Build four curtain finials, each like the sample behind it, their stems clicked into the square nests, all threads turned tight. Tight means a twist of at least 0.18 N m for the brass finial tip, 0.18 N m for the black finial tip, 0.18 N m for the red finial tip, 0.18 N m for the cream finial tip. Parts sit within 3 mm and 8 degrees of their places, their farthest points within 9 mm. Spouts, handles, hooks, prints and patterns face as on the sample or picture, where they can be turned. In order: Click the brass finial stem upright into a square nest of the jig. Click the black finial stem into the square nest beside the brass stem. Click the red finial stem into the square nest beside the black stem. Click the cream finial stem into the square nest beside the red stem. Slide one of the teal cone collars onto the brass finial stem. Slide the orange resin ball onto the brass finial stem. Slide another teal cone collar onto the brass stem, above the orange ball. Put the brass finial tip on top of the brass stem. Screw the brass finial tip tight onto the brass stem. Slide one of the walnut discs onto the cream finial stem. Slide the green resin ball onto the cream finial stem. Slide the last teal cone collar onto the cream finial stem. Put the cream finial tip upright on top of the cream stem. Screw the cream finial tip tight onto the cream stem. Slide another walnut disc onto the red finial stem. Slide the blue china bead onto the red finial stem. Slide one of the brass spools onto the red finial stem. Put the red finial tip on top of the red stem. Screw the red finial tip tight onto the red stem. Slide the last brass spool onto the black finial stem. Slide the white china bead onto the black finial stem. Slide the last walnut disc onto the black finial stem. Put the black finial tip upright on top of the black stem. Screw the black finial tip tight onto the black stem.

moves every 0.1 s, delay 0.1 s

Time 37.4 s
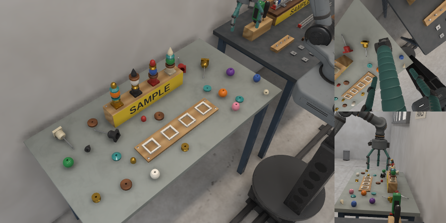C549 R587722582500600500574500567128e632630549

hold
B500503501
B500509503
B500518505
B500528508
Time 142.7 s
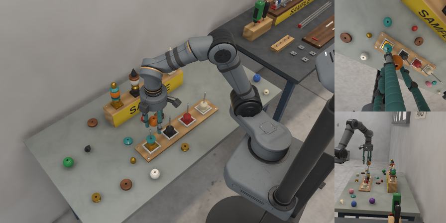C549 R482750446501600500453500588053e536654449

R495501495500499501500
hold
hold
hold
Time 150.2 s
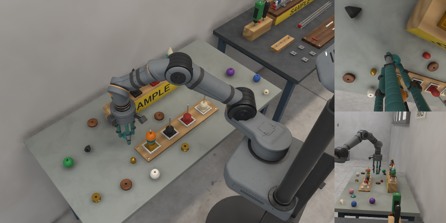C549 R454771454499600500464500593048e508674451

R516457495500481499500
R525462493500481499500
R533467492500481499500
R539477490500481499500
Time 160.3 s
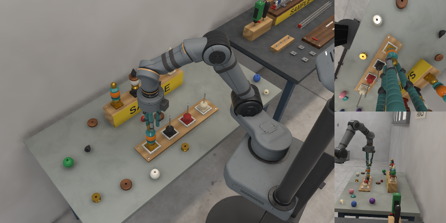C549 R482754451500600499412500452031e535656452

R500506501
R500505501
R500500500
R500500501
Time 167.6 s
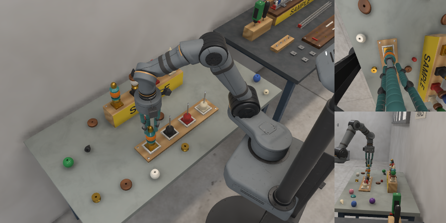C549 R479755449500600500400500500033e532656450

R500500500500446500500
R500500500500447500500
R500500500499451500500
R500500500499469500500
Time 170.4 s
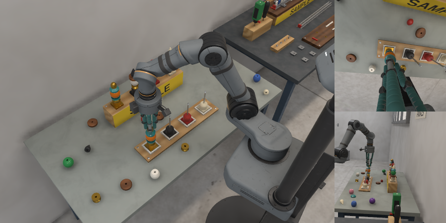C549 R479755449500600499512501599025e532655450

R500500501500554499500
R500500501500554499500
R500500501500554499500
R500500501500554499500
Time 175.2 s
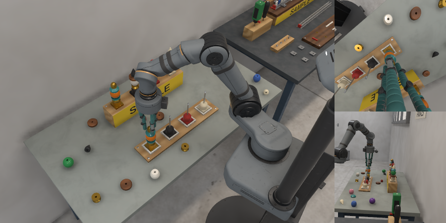C549 R479755449499600499437499422031e533656451

R500500500500500500500
hold
hold
R500500500500512500490
R500500500500526499500e500502501
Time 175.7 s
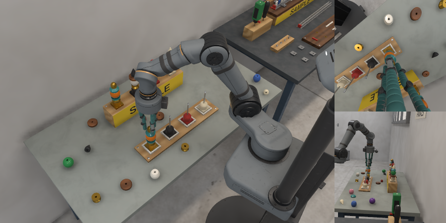C549 R479755449499600499432499427031e533656451

R500500500500539499500
R500501500500549500500
R500501501500553500500
R500501501500554499494
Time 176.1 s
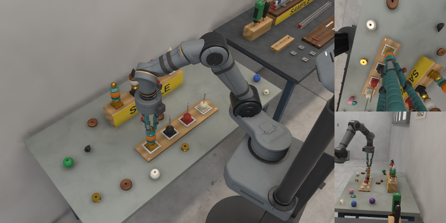C549 R479755449499600500401499486025e533656451

R500500501500554499500
R501500501500554499500
R501500501500554499500
R501500501500554499500
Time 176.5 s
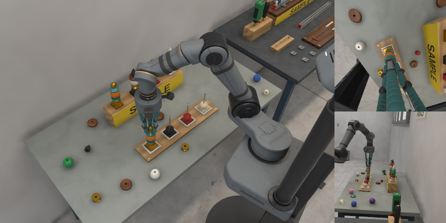C549 R479755449500600500422500562025e532655450

R501501501500554499500
R501501501500553499500e500501501
R501500501500554499500
R501500501500554499500
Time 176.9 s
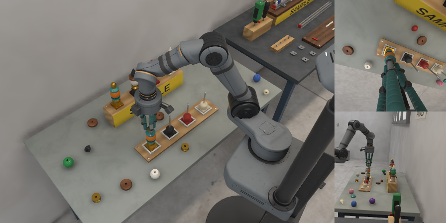C549 R479755449500600500492500600025e532655450

R501500501500553499500
R501500501500551499500
R501500501500539499500
R501500501500526499500
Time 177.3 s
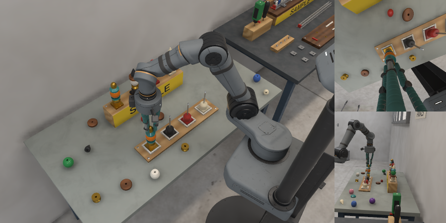C549 R479755449500600500555500584025e532655449

R501500501500519500500
R501500501500518500500
R501500501500518499500
R501500501500520499500
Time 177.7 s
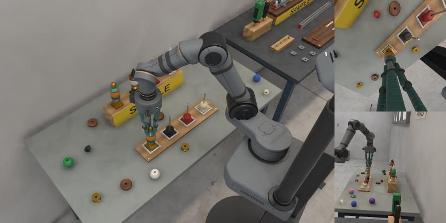C549 R479755449500600500580500561025e532654449

R501500501500532500500
R501500501500546500500
R501500501500552499500
R501500501500553499500
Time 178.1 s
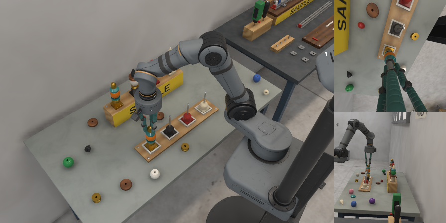C549 R479755449500600500600500503025e532654448

R501500501500554499500e500501501
R501500501500553499500
R501500501500553500500
R501500501500554500500
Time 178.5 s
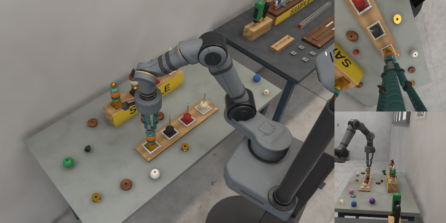C549 R479755449499600500571500430025e532654448

R501500501500554499500
R500500501500551499500
R500500501500531500500
R500500501500510500500
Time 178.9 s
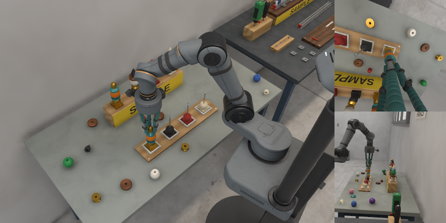C549 R479755449499600500512500401025e531653447

hold
R500500501500500500500
R500500501500498500510
R500500501500488500506
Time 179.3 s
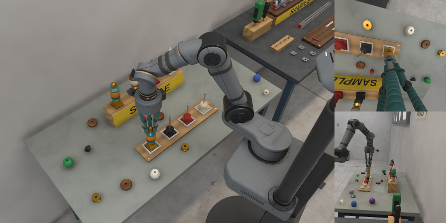C549 R479755449500600500511500401026e531653447

R500500501500475500500
R500500499500461500500
R500500499500451500500
R500500500500447500500
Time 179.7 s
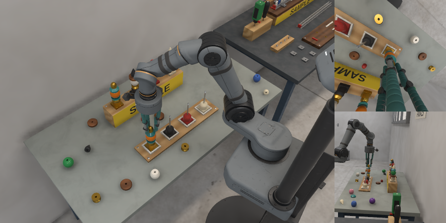C549 R479755449500600500561500421031e531653447

R500500500500446501500
R500500500500447501500
R500500500500447500500
R500500500500446500500
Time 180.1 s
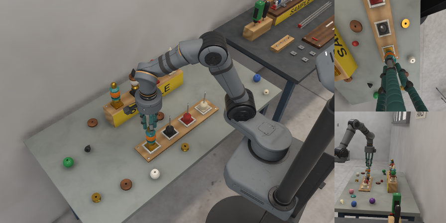C549 R479755449500600500599500490031e532654448

R500500500500446500500
R500500500500447500500
R500500500500447500500
R500500500499447500500
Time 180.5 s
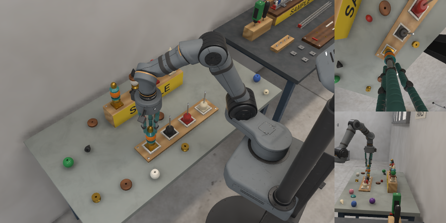C549 R479755449500600500582500557031e532654449

R500500500499446500500
R500500500500447500500
R500500500500447500500
R500500500500446500500
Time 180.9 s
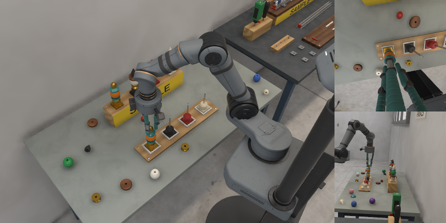C549 R479755449500600500505500600031e532655449

R500501500500446501500
R500500500500446501500
R500500500500447500500
R500500500500447500500
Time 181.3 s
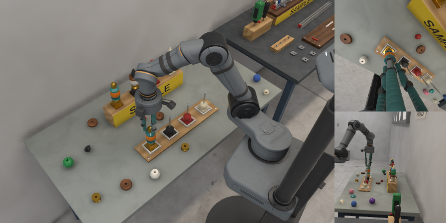C549 R480755449500600500439500579031e532655450

R500500500500446500500
R500500500500446500500
R500500500500447500500
R500500500500446500500
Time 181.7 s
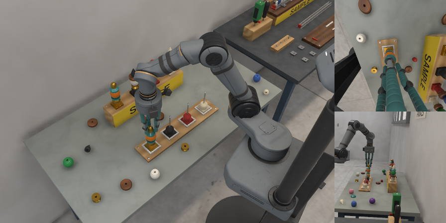C549 R479755449500600500400500499031e532656450

R500500500500447501500
R500500500500447501500
R500500500500451500500
R499500500500469500500
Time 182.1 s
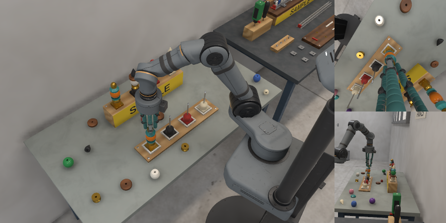C549 R480755449500600500430500429031e533656451

R500500500500489500500
hold
hold
R500500500500513500490
